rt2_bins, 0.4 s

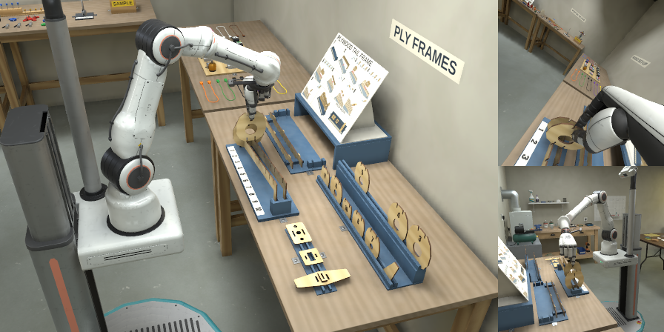R 521 388 195, 1 10 -99, 9 99 10, 0, tips 22 55 176, 25 75 178, 9 64 89, -14 61 79, -31 59 72. Base. Camera 101 -1164 1051, 21 80 -56, 97 -26 0

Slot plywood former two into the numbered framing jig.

0 128 128 125 130 126 125 255 128 128 128 128 128 128 128 128 128 128 128 128 128 128 128 128 128 128
